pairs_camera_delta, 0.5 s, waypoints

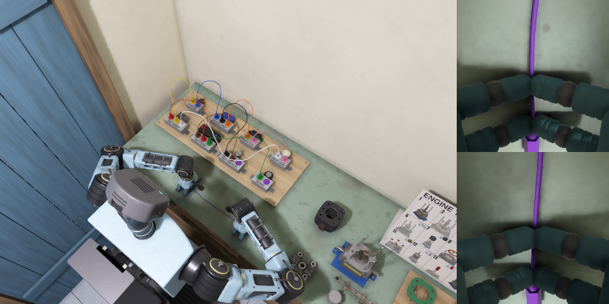R 70 333 1453, 8 55 83, 63 -67 39, 0, tips 19 -5 110, 19 7 110, -19 6 112, -19 -7 112. L -177 164 1566, -2 49 87, -64 67 -39, 0, tips 19 5 111, 19 -7 110, -19 -7 112, -19 6 112. Base. Camera 1408, -3 -53 -85

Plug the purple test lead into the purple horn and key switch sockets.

R: position x=+1 y=-1 z=+0 rotation rx=-0.3 ry=+0.2 rz=-0.1 thumb thumb_x=+0 thumb_y=+19 thumb_z=-21 index index_x=+0 index_y=-26 index_z=-33 middle middle_x=+0 middle_y=-26 middle_z=-36 ring ring_x=+0 ring_y=+27 ring_z=-36 | L: position x=+1 y=-1 z=+0 rotation rx=+0.2 ry=-0.2 rz=-0.2 thumb thumb_x=+0 thumb_y=-19 thumb_z=-21 index index_x=+0 index_y=+26 index_z=-33 middle middle_x=+0 middle_y=+27 middle_z=-36 ring ring_x=+0 ring_y=-27 ring_z=-36 | base forward=+0 left=+0 turn_left=+0.0
